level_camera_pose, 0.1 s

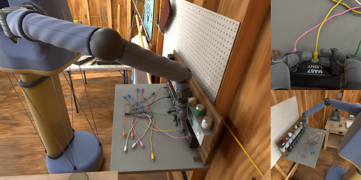R 277 767 770, 7 100 1, -9 -1 100, 20, tips 0 -22 158, 15 20 160, -15 21 160. Base. Camera 837, 1 54 84, 100 -1 0
R569692442507600501491499600020t500500500i500500500m500500500 B500500500

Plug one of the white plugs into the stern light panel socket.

R559686439507600501511498599020m500499500
